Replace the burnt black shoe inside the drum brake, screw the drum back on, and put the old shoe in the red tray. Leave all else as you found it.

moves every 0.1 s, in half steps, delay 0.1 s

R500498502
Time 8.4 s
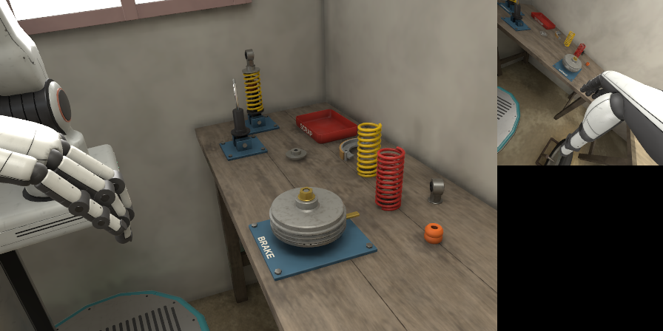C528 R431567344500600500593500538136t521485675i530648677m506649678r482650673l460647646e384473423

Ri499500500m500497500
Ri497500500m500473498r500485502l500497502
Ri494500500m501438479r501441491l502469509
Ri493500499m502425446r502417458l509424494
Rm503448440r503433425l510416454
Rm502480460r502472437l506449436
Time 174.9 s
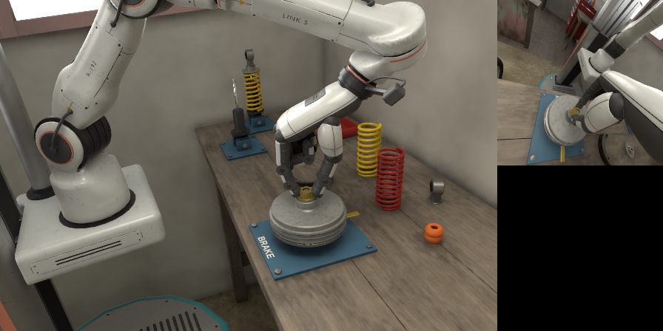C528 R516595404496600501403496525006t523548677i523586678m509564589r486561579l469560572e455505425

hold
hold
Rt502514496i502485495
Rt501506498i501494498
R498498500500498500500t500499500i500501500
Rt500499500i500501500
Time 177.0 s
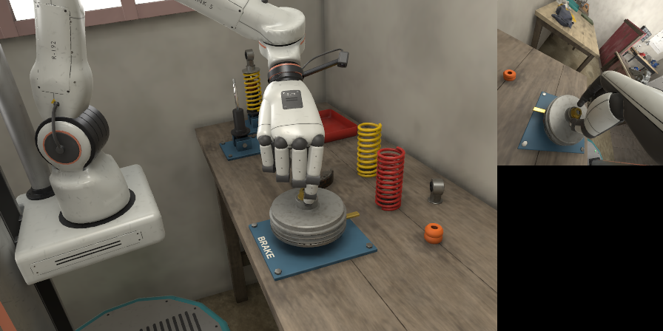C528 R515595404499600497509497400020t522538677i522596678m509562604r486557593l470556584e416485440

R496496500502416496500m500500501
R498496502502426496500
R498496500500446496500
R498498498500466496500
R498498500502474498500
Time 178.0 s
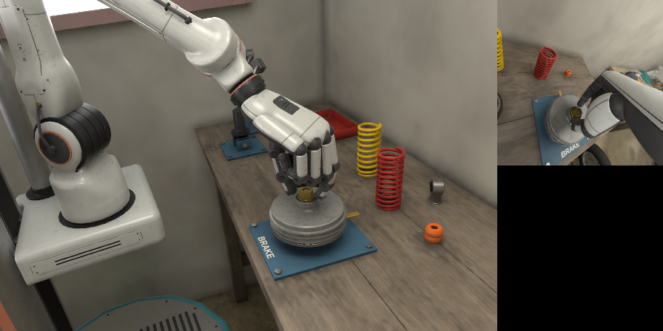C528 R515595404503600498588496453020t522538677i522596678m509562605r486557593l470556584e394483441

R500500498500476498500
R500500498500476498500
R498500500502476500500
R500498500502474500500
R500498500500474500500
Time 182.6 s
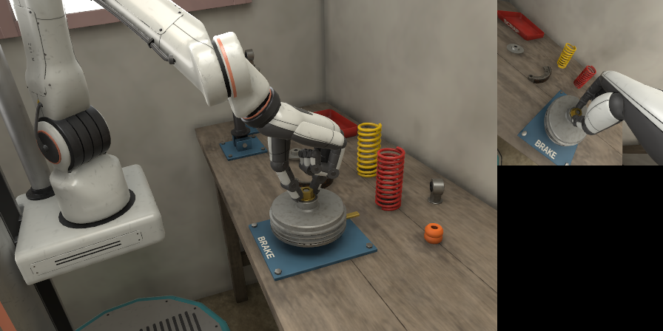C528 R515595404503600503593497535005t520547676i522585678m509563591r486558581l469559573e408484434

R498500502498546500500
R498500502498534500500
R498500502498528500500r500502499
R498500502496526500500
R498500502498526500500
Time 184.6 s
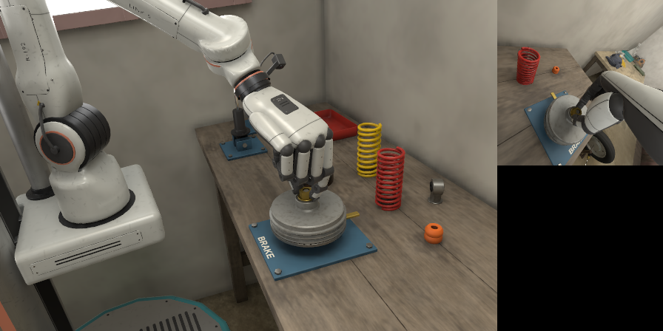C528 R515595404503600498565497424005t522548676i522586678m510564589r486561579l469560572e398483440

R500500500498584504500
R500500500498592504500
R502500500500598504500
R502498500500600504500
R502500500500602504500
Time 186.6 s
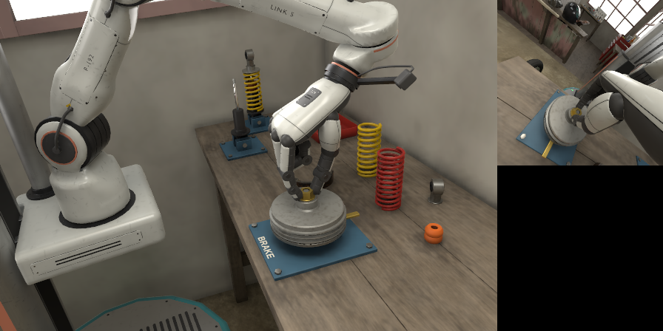C528 R515595404496600499405496469005t521548676i522585678m510564589r486561579l469560572e451500433

R498498502502538500500
R498498502502538500500
R498498502500536500500
R498498504500536500500t507520494
R498498504502538500500
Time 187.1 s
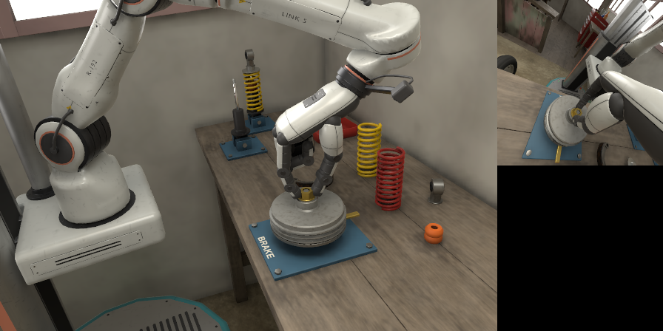C528 R515595403496600500400496503005t518548676i522585678m510564589r486561579l469560572e455504428

R498498502502538500500
R498498502500536500500
R498498504500536498500
R498498504502536498500t508520494
R498498504502528500500
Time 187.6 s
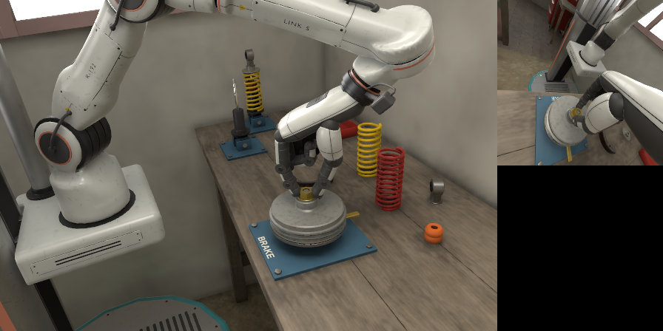C528 R515595403496600501407496537005t518548676i522585678m510564589r486561579l469560572e455505423

R498498502500498500500
hold
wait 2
Rt508520493
Rt508519494i503483494
Rt503508498i501492498
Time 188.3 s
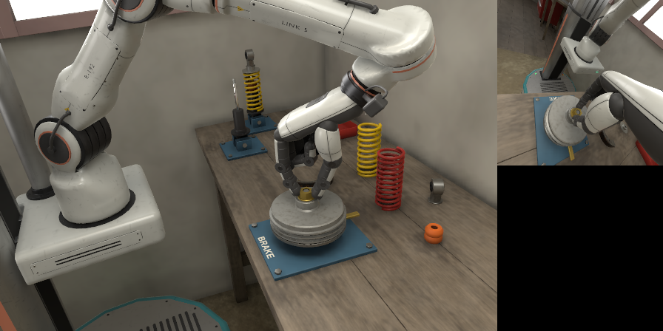C528 R515595404496600502409496541006t519547676i523585678m510564589r486561579l469560572e455505423

R498496500t499500500i500501500
Rt500499500
Rt500499500i499502500
Rt501498500
Rt501496500i500503500
Rt502492500i500509500m500497505r500497504l501497504
Ri500507500m500496507r500496506l500498504
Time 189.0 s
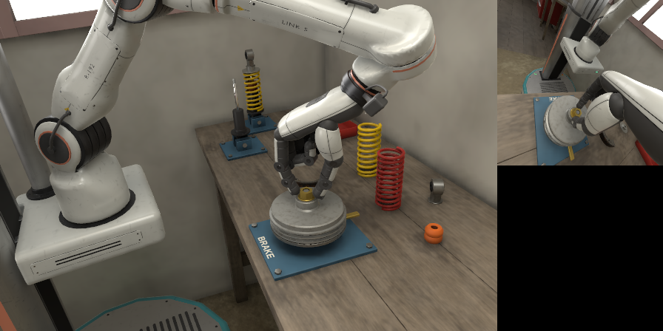C528 R515595404496600502409496542013t519543677i522590678m510564589r486561580l469560572e455505423

Rt501497500m499499510r500497509l501498507
Rm499500506r500499507l501499504
Rt501500500m500500504r500499505
R498498500i499499500m500500503r500500503l500500502
Rm500500503r500500503l500500502
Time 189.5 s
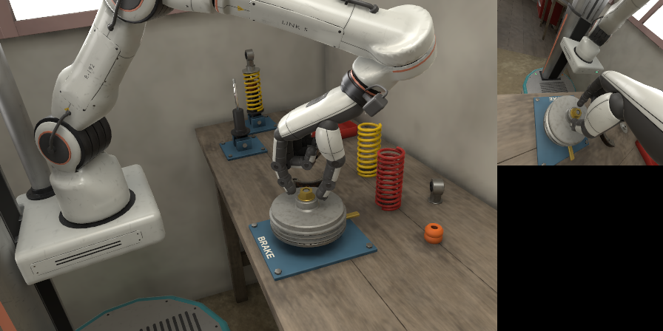C528 R515595404496600502409496542019t521538677i522596678m509560601r486557591l469556580e455505423

Rm500500503r500500503l500500502
R498494500t500496500i500503500m500501503r500500502l501500502
R498484500t500490500i500509500l501500502
R498472502t500485500i500514500m500501502
R498462506500498500500t500483500i500516500l500499502
R502462514500494500500t500483500i500516500
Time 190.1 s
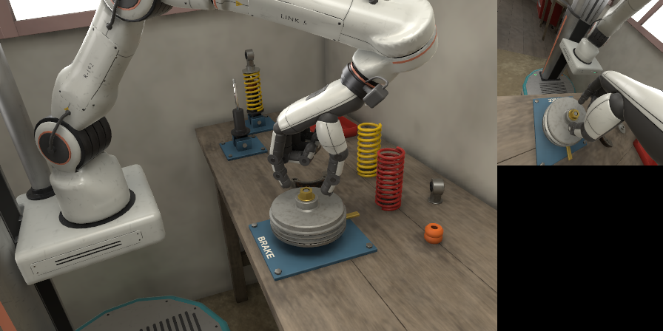C528 R515591404496600502409496542038t521525677i521608678m509561605r486557594l470556583e454505423

R506478534498484500500t500483500i500517500
R510502556498476500500t500483500i500517500l501500500
R512520574500468498500t500485500i500514500
R514530582500464498500
R516532582500464498500
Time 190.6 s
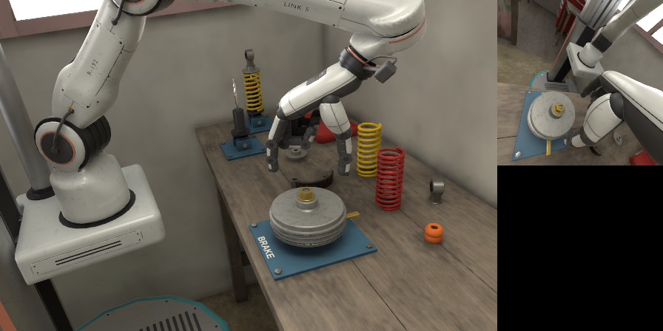C528 R518590417497600501402497522078t521498677i521635678m509561605r486557594l470555585e455503429

R516536582500464498500
R516536582500464498500
R516534582502464496500
R516534582502464496500
R514534576502466496500
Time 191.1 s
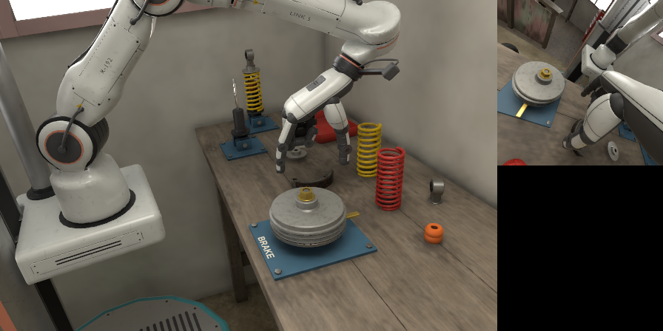C528 R523600440498600499401498487081t521496677i521636678m509561605r486557594l470555585e458506442

R514530568502468498500
R510524556502474498500
R506516538502482498500
R504508522502490498500
R502502510502496498500
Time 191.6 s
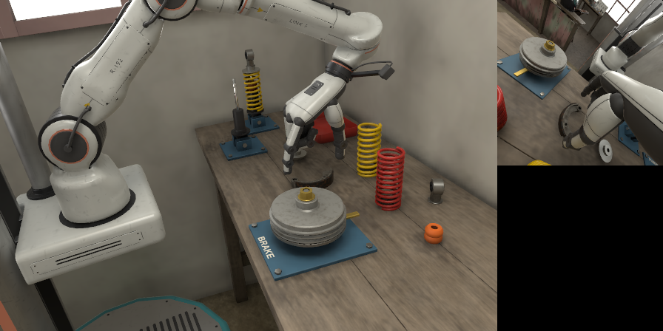C528 R527608455499600499407499463081t521496677i521636678m509561605r486557594l470555585e461509452

hold
hold
hold
hold
hold
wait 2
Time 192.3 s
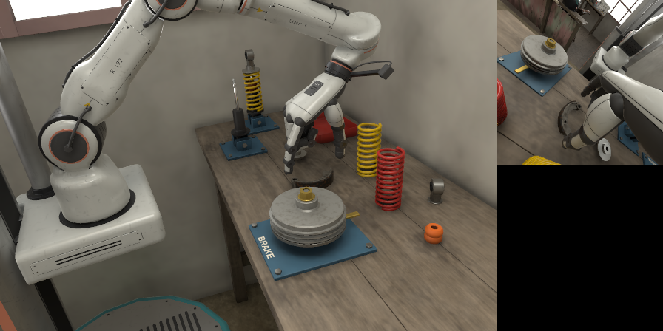C528 R527608456500600500407500463081t521496677i521636678m509561605r486557594l470555585e461509453

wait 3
R496510500
R494522500
R494534502500502500500
R494540502
R494536500
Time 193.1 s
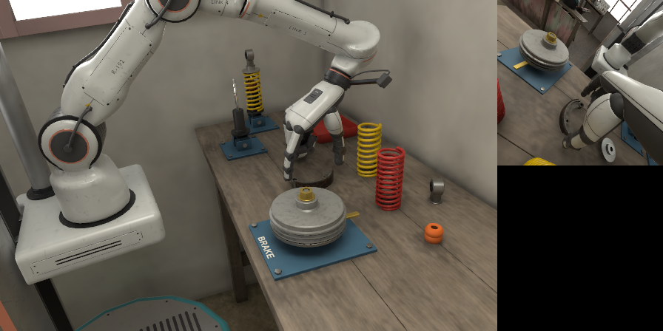C528 R526614456500600500407500463081t521496677i521636678m509561605r486557594l470555585e462510453

R496522498
R498510498
hold
hold
hold
Rt500504500i500497500
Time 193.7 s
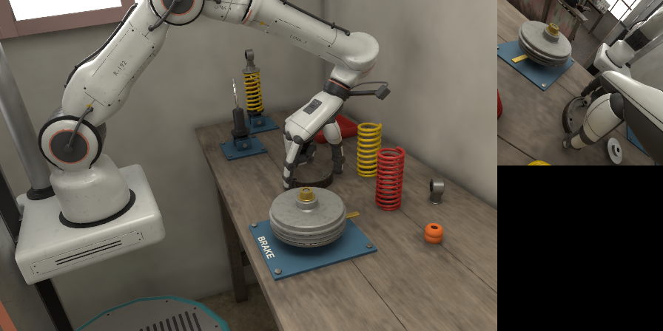C528 R526619456500600500407500463081t521497677i521636678m509561605r486557594l470555585e463512454

hold
Rt500504500i500497500
Rt500504500i500497500
Rt500504500
Rt500504500i500497500
Rt500504500i500497500
Rt500504500i500497500
Rt500499500i500501500
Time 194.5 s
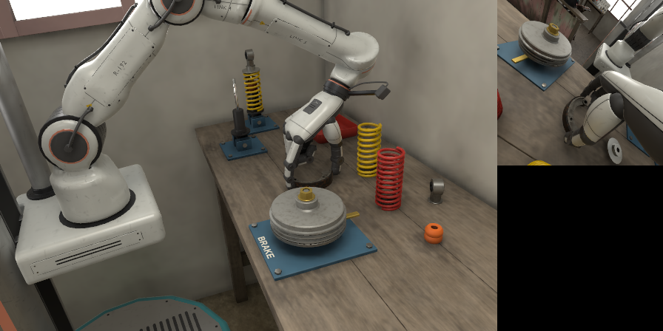C528 R526618456500600500407500463069t521505677i521629678m509561605r486557594l470555585e463512453

Rt500509500i500492500m500500498r500500498l500500498
Rt501519500i501481500m500499495r500500496l500500496
Rt501526499i501475500r500500496l501501496
Rm500500495r500500496l501501496
Rt501527498i502474499m500500495r500500496l501501496
Rm500500496r500501496
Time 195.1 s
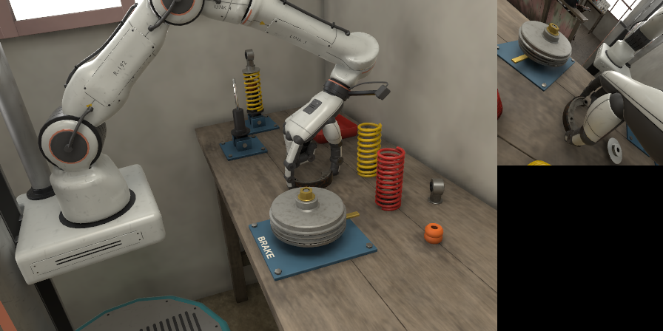C528 R526619456500600500407500463065t521508677i521627678m509561600r486557589l470556580e463512453

Rm500500496r500501496l500501497
Rt501526499m500500496r500501496l500501497
R500490500i501474499m500500496r500501496l500501497
R500478500m500501497l500501497
R500470506500494500500m500502498r499502498l500501498
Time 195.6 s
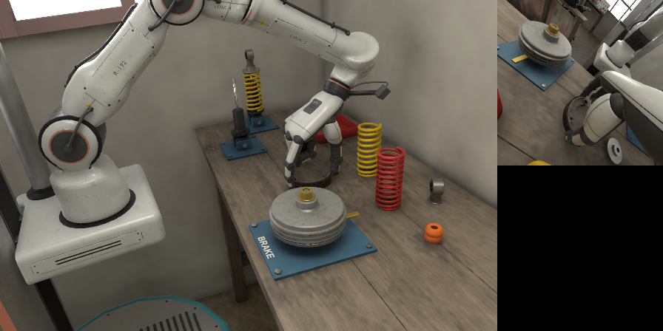C528 R526618456500600500407500463065t521508677i522626678m509561593r486558582l470558575e463512453

R504468520500486500500
R510470538500472500500m500502498r499502498l500501499
R514474558500458500500
R518480570498450500500
R520482574498446500500
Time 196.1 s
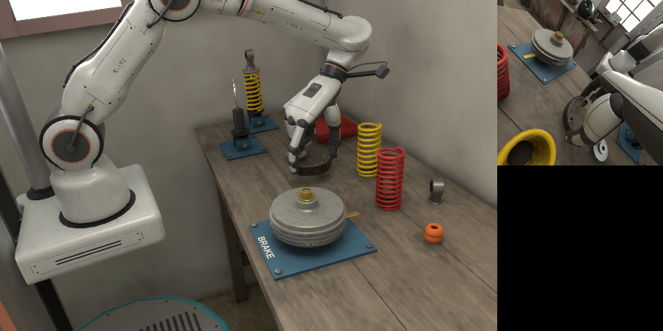C528 R528610464500600501416500445066t521508677i522626678m509564589r486560580l469560572e460510458

R520486574500446498500
R520488576500446498500
R520488576500444498500
R520490578500444500500
R522490574502444498500
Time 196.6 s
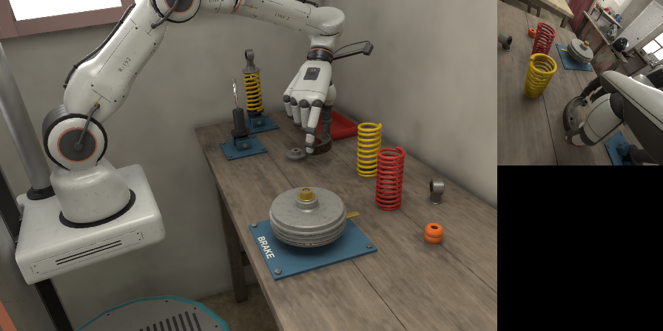C528 R534607485500600499456499410066t521508677i522626678m509564589r486560579l469560572e457513471

R522490576502444498500
R520490574502444498500
R522492576502444498500
R522494576502444498500
R522494576502444498500
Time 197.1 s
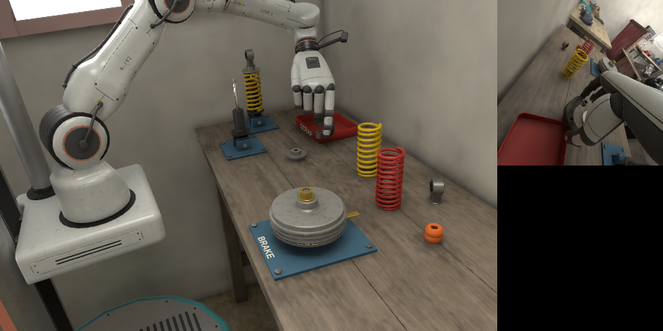C528 R540605506499600499508499400066t521508677i522626678m509564589r486560579l469560572e453514480

R522494574502444498500
R522496574504444498500
R520500570504448498500
R518504562504454498500
R514508548504464498500
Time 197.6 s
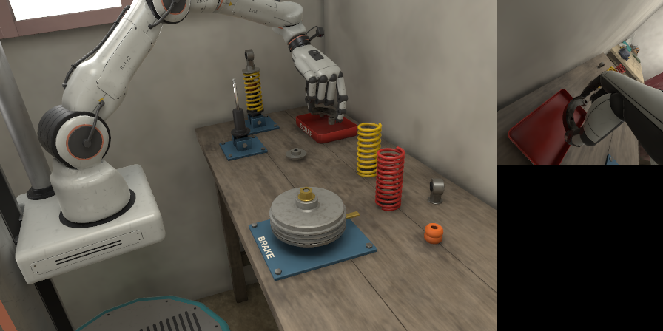C528 R546605527499600498557499418066t521508677i522626678m509564589r486560579l469560572e449515485

R508512526504478498500
R504512512504488498500
hold
R500498498502500498500
hold
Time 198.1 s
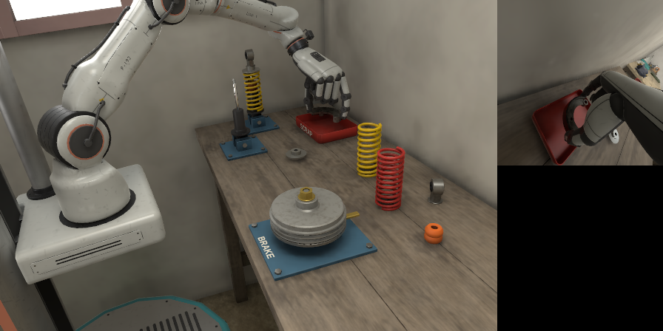C528 R548608536500600499572500431066t521508677i522626678m509564589r486560579l469560572e449515487

hold
hold
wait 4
R500496496
hold
hold
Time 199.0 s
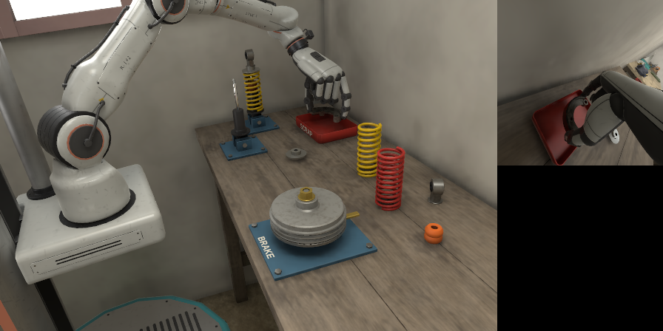C528 R548608535500600500572500431066t521508677i522626678m509564589r486560579l469560572e448515486

hold
R494508492
R490518488500498500500
R492532490
R496540496
R498538498
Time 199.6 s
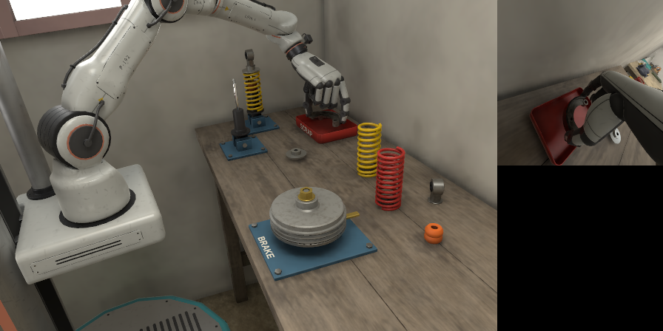C528 R547612534500600500573500431066t521508677i522626678m509564589r486560579l469560572e448514486

R498522498
R498508498
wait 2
Rt500514500i500487500
R500500496t500501500i500499500
Rt500499500i500501500
